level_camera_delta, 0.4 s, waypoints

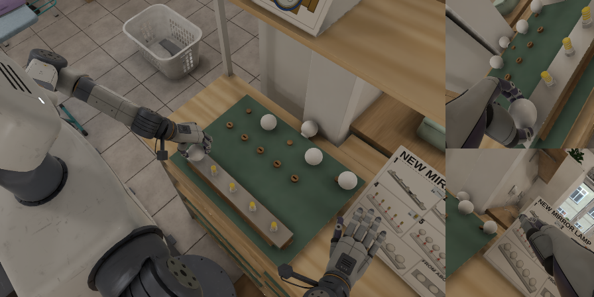R 204 887 232, 27 88 38, 51 -47 72, 30, tips 55 104 75, 27 143 97, 4 153 102, -17 145 97, -40 123 85. L -195 944 566, -1 100 0, -96 -1 -27, 46, tips 15 -15 124, 23 -76 125, 6 -76 124, -10 -40 60, -21 -39 55. Base. Camera 1022, -10 85 52, 99 12 0

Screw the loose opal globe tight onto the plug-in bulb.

R501501500t500500500i500499501m500500500r500500500l500500500 L501499498499573499485t502483497i499509499m500506499r500499497l500499497 B500500500
